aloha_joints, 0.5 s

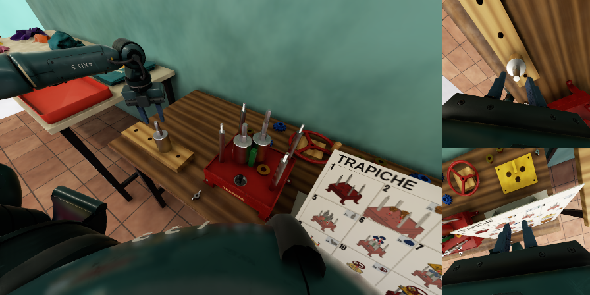R joints 149 80 -116 128 -76 104 -113, 335 -342 345, 23 -8 -97, -34 -94 0, 24. L joints 104 69 -106 95 -85 86 -124, 459 402 183, 1 0 -100, 51 -86 1, 42. Torso joints 328. Base. Head 19 47. Camera 104 27 535, 64 23 -74, 33 -94 0
[1.814, 1.202, -1.857, 1.655, -1.490, 1.497, -2.166, 0.38, 2.598, 1.395, -2.024, 2.234, -1.319, 1.810, -1.977, 0.21, 0.328, 0.000, 0.000, 0.000, 0.340, 0.828]

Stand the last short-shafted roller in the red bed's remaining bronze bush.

[1.748, 1.198, -1.873, 1.649, -1.519, 1.420, -2.161, 0.38, 2.598, 1.396, -2.024, 2.234, -1.319, 1.810, -1.977, 0.21, 0.328, 0.000, 0.000, 0.000, 0.340, 0.828]
